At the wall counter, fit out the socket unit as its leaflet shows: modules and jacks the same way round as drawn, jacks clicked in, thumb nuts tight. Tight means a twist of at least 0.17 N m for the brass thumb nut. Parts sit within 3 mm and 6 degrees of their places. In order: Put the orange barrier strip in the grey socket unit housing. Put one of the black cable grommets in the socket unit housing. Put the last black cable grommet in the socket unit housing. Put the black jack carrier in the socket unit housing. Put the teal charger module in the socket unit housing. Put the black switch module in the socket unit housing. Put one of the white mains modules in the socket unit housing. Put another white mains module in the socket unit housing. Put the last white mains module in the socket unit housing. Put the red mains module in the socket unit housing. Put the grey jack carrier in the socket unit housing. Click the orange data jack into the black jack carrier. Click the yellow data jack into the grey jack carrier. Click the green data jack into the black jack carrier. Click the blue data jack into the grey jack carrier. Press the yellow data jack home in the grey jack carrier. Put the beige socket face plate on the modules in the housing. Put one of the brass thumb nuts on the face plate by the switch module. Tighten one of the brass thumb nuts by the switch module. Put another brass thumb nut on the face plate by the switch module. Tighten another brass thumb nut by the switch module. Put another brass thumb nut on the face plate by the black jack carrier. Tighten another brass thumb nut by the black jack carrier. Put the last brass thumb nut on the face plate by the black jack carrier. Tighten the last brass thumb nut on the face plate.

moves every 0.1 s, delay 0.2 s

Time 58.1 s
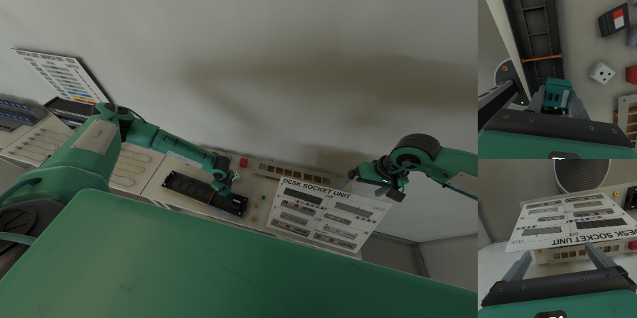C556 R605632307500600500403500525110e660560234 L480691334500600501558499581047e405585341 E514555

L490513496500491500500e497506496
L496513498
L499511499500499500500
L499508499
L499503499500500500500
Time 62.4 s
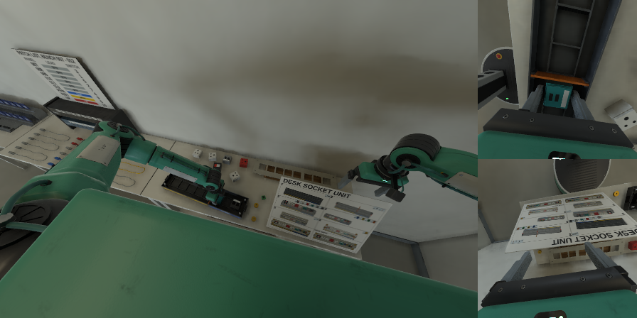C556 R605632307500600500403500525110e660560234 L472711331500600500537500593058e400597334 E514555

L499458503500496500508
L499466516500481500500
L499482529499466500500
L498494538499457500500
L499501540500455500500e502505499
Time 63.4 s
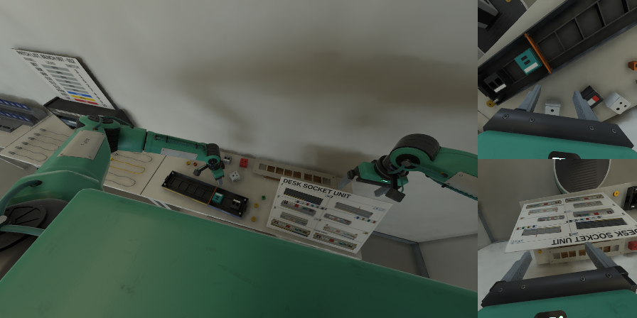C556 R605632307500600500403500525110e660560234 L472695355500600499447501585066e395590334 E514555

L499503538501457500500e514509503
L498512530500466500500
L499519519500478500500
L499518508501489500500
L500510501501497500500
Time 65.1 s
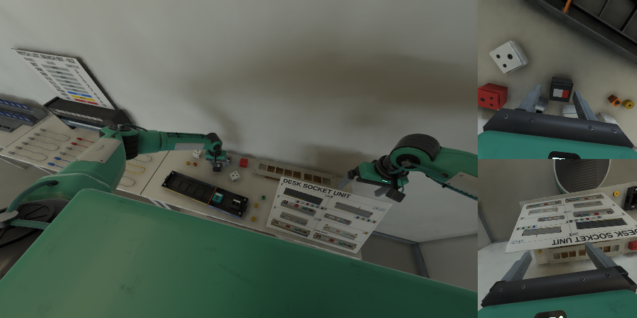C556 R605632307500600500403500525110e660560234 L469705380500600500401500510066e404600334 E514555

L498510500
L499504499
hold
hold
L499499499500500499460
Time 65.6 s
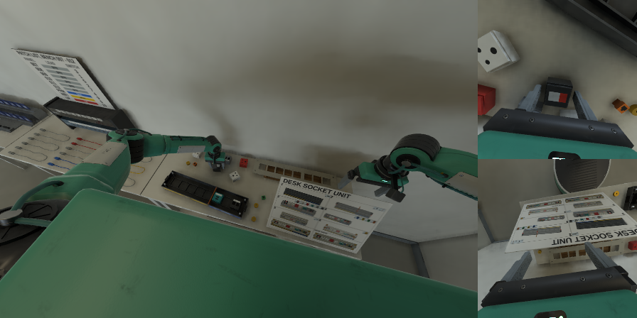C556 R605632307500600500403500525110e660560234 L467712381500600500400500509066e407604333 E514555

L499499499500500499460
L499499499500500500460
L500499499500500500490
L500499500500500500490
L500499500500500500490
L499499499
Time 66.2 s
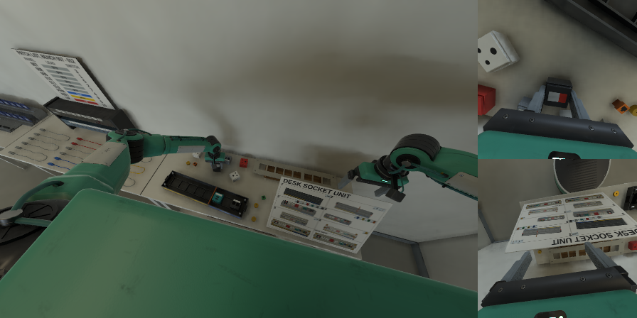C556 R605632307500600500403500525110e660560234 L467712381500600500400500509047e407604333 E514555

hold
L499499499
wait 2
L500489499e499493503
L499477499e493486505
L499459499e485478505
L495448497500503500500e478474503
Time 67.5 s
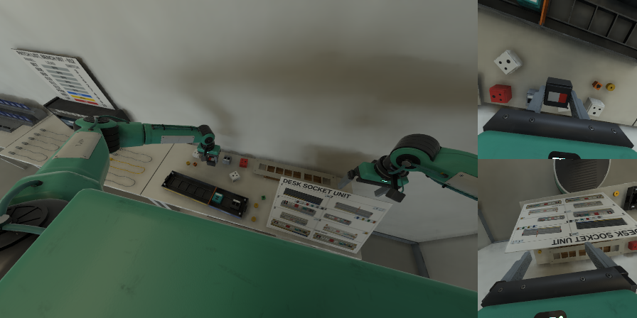C556 R605632307500600500403500525110e660560234 L460690378500600501405500532047e391589332 E514555

L447502476500548501500e467484478
L449501477500547501500e470482479
L449502476500547500500e471483477
L449502476500546500500
L451502478500544500500
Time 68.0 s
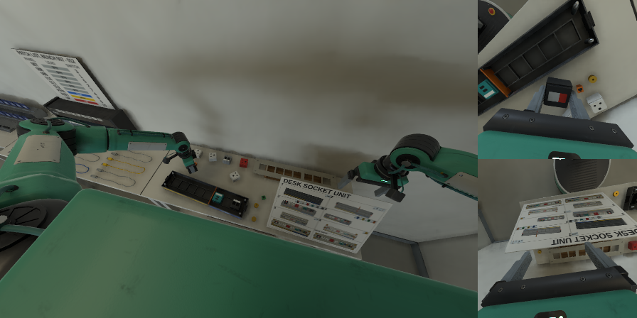C556 R605632307500600500403500525110e661560234 L433690366500600501463499593047e372581320 E514555

L462505482500535501500
L474509488500524501500
L486512493500514501500
L494513497500507500500
L498511498
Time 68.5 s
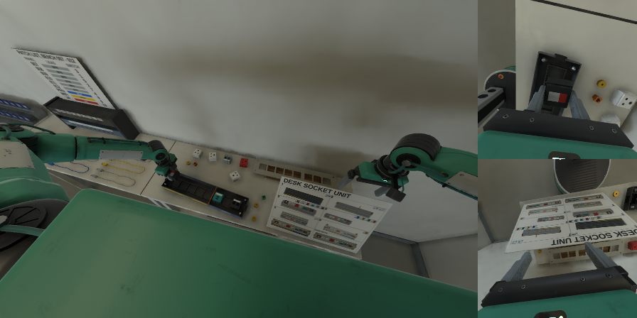C556 R605632307500600500403500525110e661560234 L411693357500600500531500595047e361575310 E514555

L500508498
L500504498
hold
hold
L500499500
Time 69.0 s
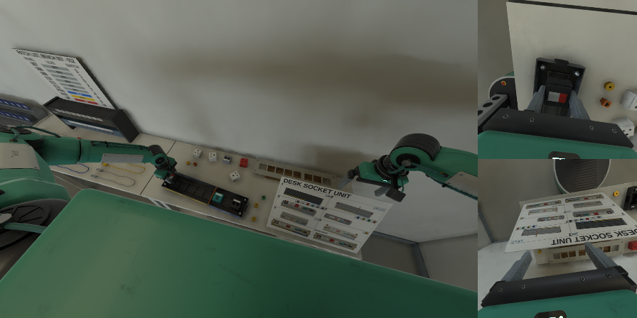C556 R605632307500600500403500525110e661560234 L409699356500600500536500593047e362577310 E514555

hold
hold
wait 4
L501498499
hold
hold
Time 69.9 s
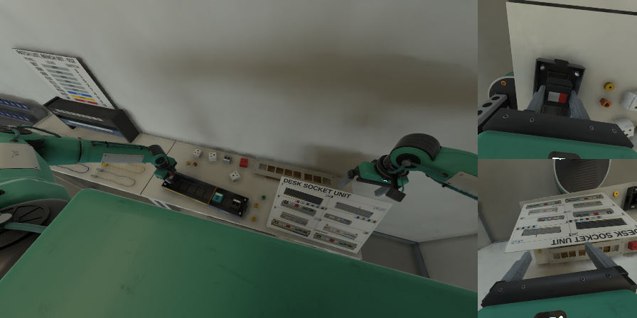C556 R605632307500600500403500525110e661560234 L409699356500600500536500593047e362578310 E514555

hold
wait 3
L500506498
L500514498
L500518498500501500500
L500518498e510509509
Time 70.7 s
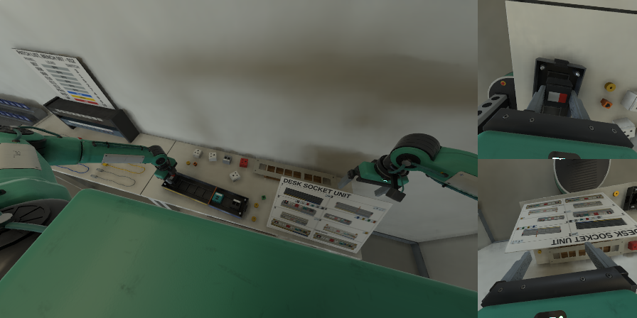C556 R605632307500600500403500525110e661560234 L409702356500600500536500593047e363579311 E514555

L500513499
L500507499
L499503499
hold
hold
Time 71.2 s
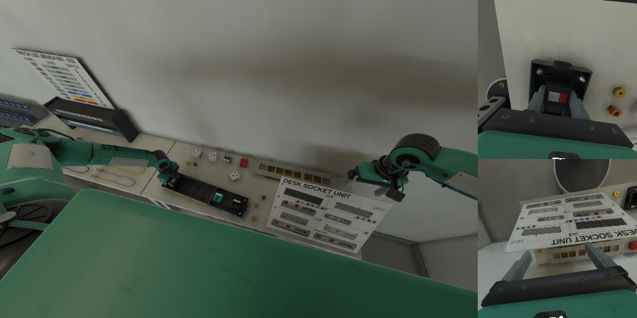C556 R605632307500600500403500525110e661560234 L409708355500600500537500593047e366582313 E514555

hold
L500502499
L500504499
L501504499
L501503499
L500501499
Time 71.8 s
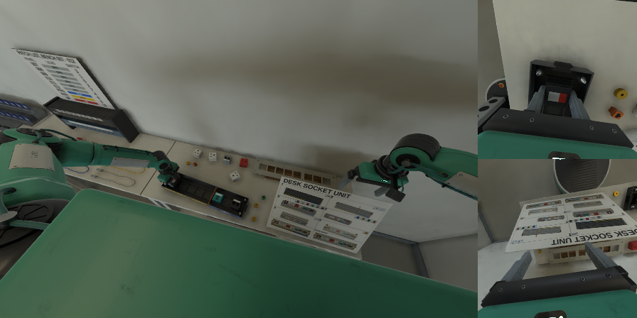C556 R605632307500600500403500525110e661560234 L409710355500600500537500593047e366583313 E514555

L500500499500500500511
hold
hold
hold
hold
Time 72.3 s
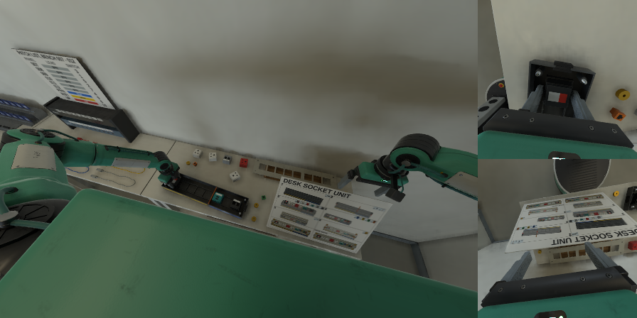C556 R605632307500600500403500525110e661560234 L409711355499600500537500593058e367584314 E514555

hold
L500490499
L500479499
L500466500
L501459503500500500508
L510467522
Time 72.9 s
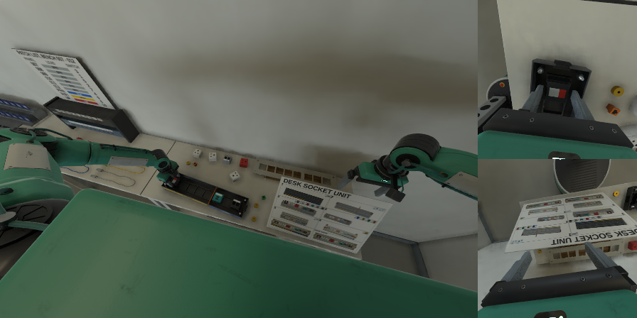C556 R605632307500600500403500525110e661560234 L409705355499600500537500593058e365581312 E514555

L520483541e520501525
L527495555
L527500558
L527502557
L527502556
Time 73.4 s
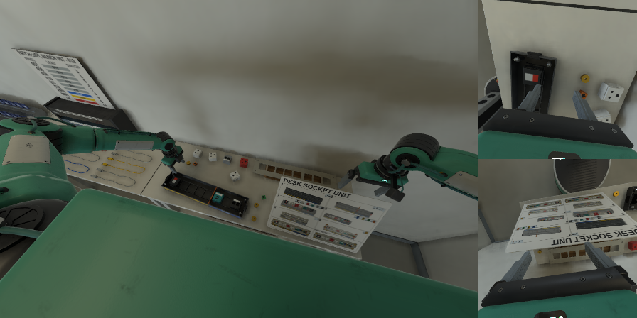C556 R605632308500600500403500525110e661560234 L417694374500600500537500593066e369578318 E514555

L526503554e549517530
L524504552501499500500e553517529
L519511540
L511519523501499500500
L504518509
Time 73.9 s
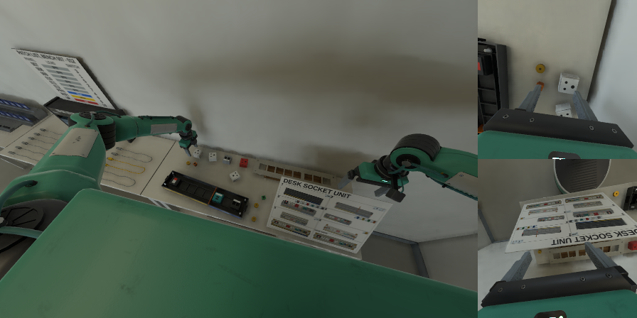C556 R605632307500600500403500525110e661560234 L431696403500600500536500593066e393587334 E514555

L500511502
L498504499
hold
L500500499
hold
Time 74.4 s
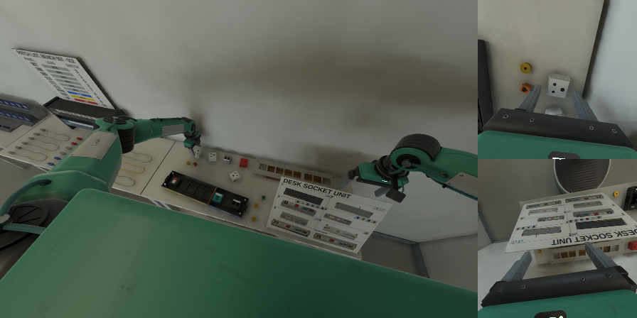C556 R605632307500600500403500525110e661560234 L433703407500600500536500593066e403594336 E514555

hold
hold
hold
hold
hold
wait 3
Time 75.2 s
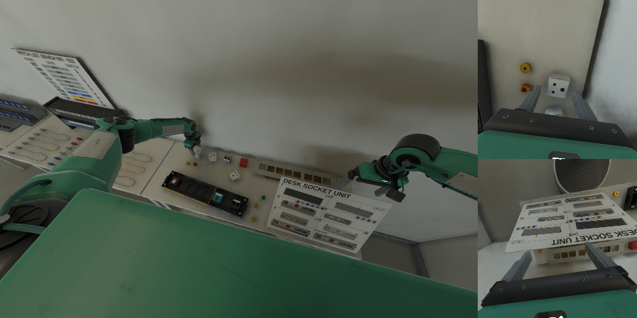C556 R605632307500600500403500525110e660560234 L433703407500600500536500593066e403594336 E514555

L500505499
L501511500500501500500
L501516500
L500516500
L500513498
L499507499
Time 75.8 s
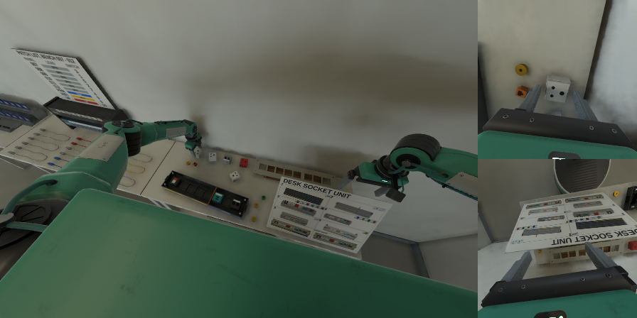C556 R605632307500600500403500525110e660560234 L433708407500600500537500593066e407597336 E514555

L499502499
hold
hold
L500499499500500500460
L500499499500500500460
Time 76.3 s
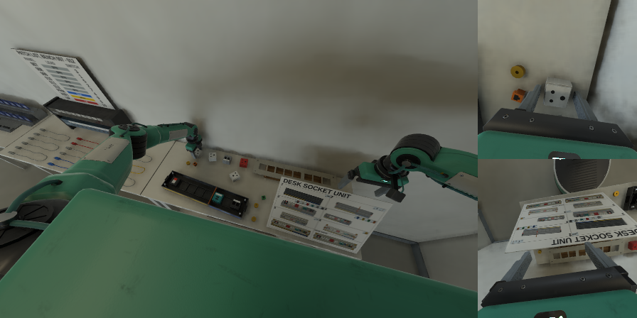C556 R605632307500600500403500525110e660560234 L433712407500600500537500593066e410601336 E514555

L500499498500500500460
L499499498500500500490
L499499499500500500490
L499499499500500500490
hold
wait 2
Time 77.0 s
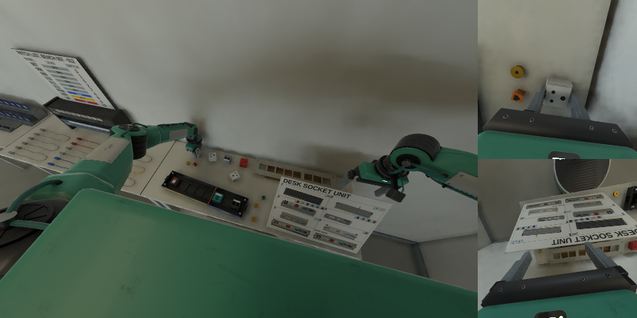C556 R605632307500600500403500525110e660560234 L433712407500600500537500593047e410601336 E514555

hold
L500489498
L500477498
L499459499e478471504
L498449495e471463503
L494454477
L491470456
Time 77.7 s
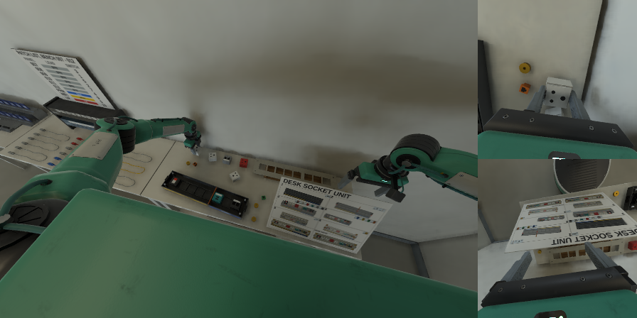C556 R605632307500600500403500525110e660560233 L433700407500600500537500593047e403594336 E514555

L487486442
L486497437e460485475
L486503435
L487503435
L487503436
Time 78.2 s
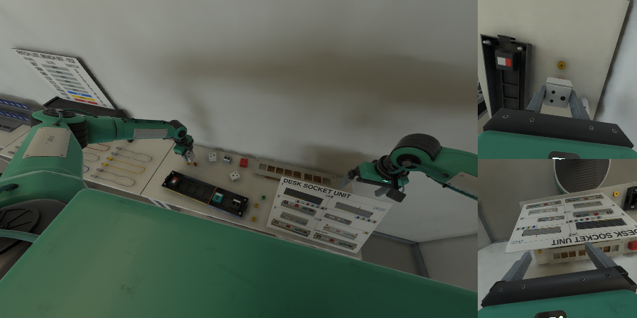C556 R605632307500600500403500525110e661560234 L428690382500600501537499593047e380580328 E514555

L487503439
L490506453e484497482
L494510470e494499493
L497513483
L498514492
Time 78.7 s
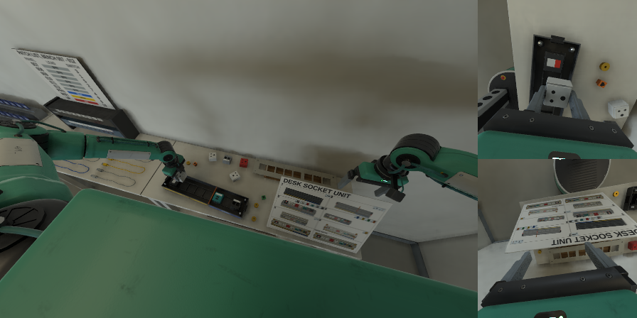C556 R605632307500600500403500525110e661560234 L422693354500600500537500593047e365576314 E514555

L500511496
L500508498
L500504499
hold
L500499499
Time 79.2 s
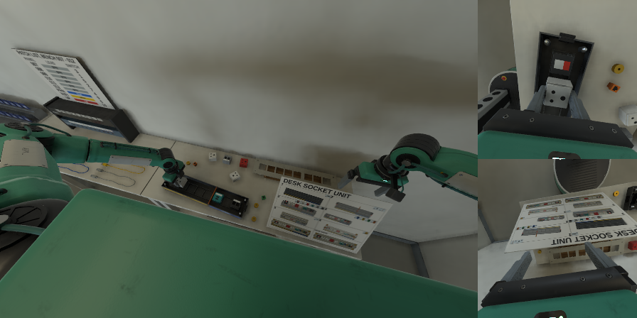C556 R605632307500600500403500525110e661560234 L421699351500600500537500593047e365578314 E514555

hold
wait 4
L500506499
L500513499
L501517499
L501517500
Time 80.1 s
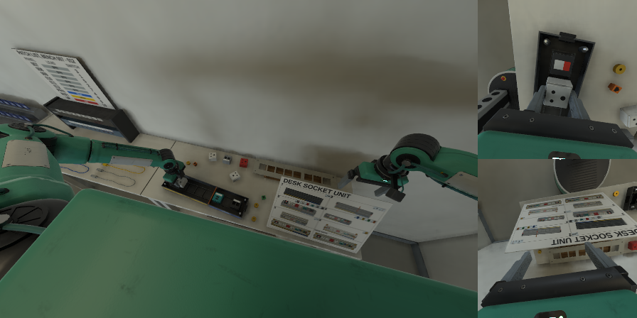C556 R605632307500600500403500525110e661560234 L421701351500600500537500593047e366579314 E514555

L500513500500499499500
L499508499
L500503499
hold
hold
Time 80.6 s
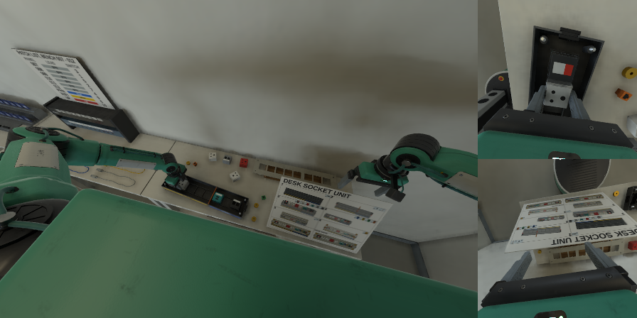C556 R605632307500600500403500525110e661560234 L421708351501600500536500593047e369584316 E514555

L500502499
L500504499
L500504499
L500503499
hold
L500500499500500500511
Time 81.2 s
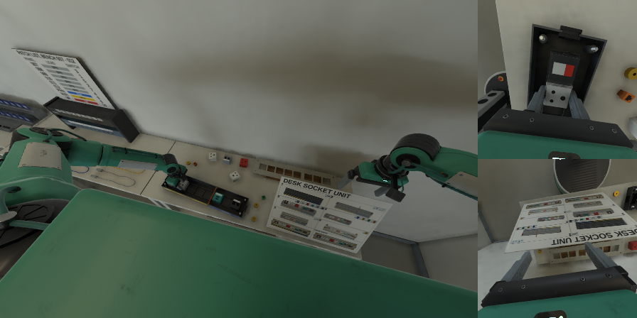C556 R605632307500600500403500525110e661560234 L421710351501600500536500593047e370585316 E514555

hold
hold
hold
hold
hold
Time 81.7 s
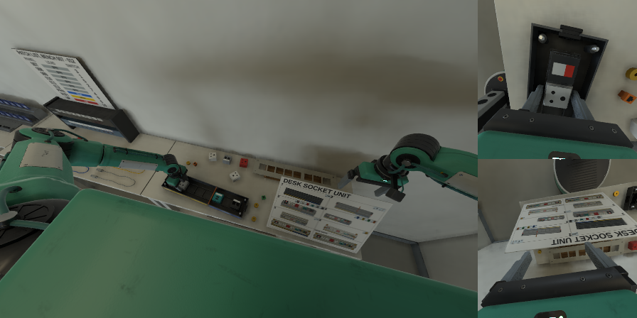C556 R605632307500600500403500525110e661560234 L421710351501600499536500593058e370585316 E514555

L500490499
L500480499
L500467499
L502461501500497500508
L510466514500484500500e499488503
L520479527500469501500e512498515
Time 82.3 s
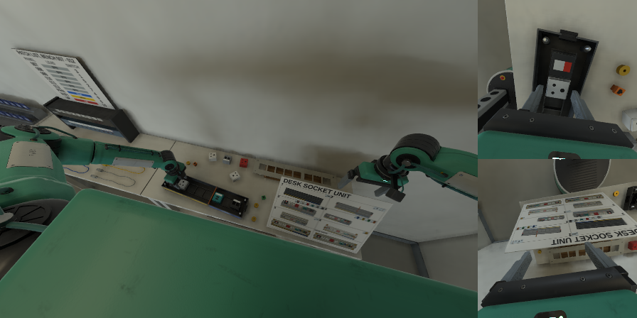C556 R605632307500600500403500525110e661560234 L421701351501600500535500594058e367581314 E514555

L526492535500460501500e522508522
L528499538500457500500e527513524
L528501539500456500500
L528501538500455500500
L528501537500455500500
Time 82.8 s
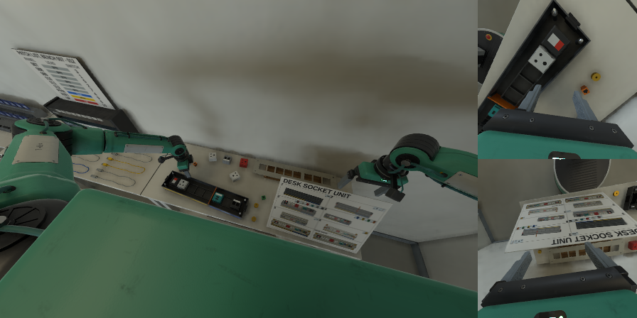C556 R605632307500600500403500525110e660560234 L432694367500600500474500597066e372581320 E514555

L527501537500456500500e535514522
L528501539500456500500e538514521
L528501539501456500500e540513520
L528502537501456500500
L526503536501459500500
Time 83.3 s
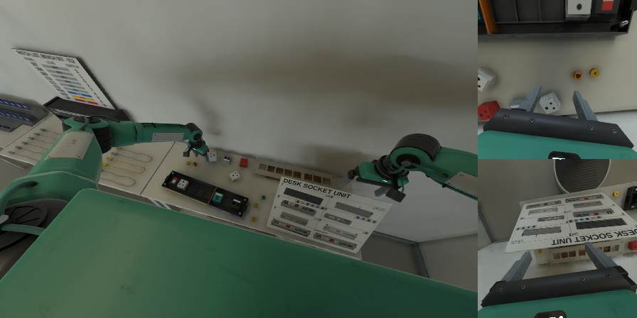C556 R605632307500600500403500525110e660560234 L449695389500600499408501539066e393590333 E514555

L519511526500469500500
L511518515500481500500
L504518505501492500500
L500510501
L498504499
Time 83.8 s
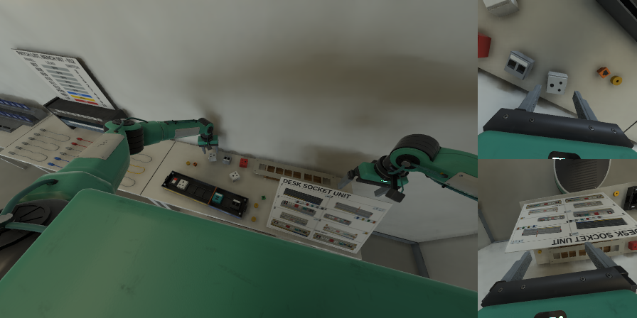C556 R605632307500600500403500525110e660560234 L458701401500600499400500492066e408597337 E514555

hold
L499499499500500500500
hold
hold
L500499499
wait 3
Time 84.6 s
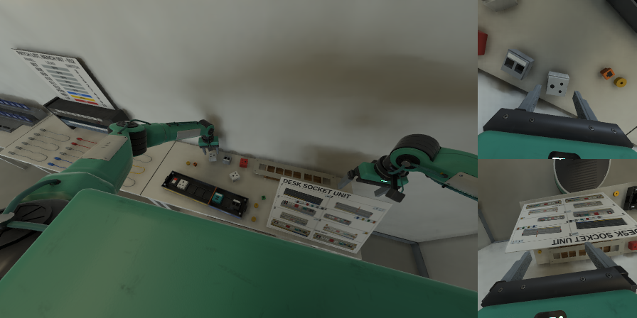C556 R605632307500600500403500525110e660560234 L458703401500600500400500492066e411599337 E514555

L500505498
L502511496501501501500
L502516496
L501517498
L499513499
L500508499e511504501
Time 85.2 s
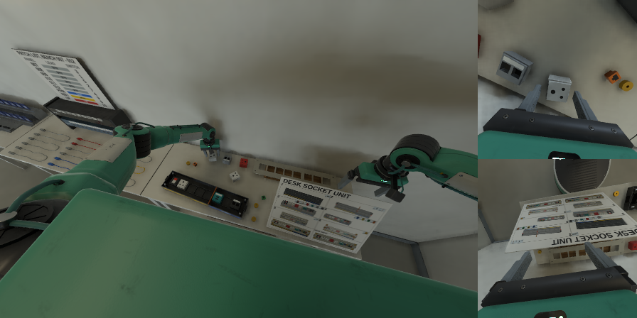C556 R605632307500600500403500525110e660560234 L458708401499600501400499493066e413601337 E514555

hold
hold
hold
L499499499500500500460
L499499499500500500460
L499499499500500500460
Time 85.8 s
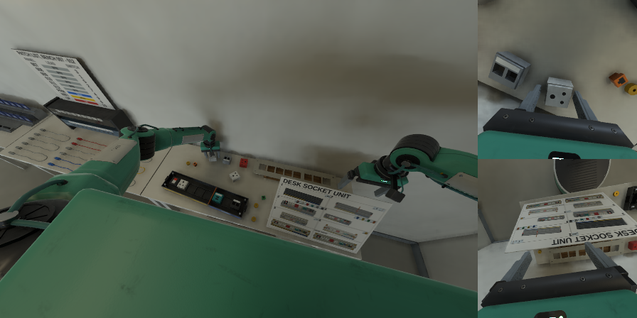C556 R605632307500600500403500525110e660560234 L459712401499600501400500493066e416603336 E514555

L499499499500500500460
L499499499500500500490
L499499499500500500490
L500499499500500500490
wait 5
L499491498
L499481498
